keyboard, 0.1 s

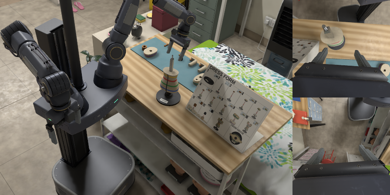R -268 887 773, 0 100 0, 56 0 83, 110. L 189 1053 1498, -28 93 -24, -64 1 77, 85. Base. Camera 1320, 2 68 73, 100 -3 0

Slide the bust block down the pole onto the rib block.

L> a6 f9 w23 i1 q10 l1
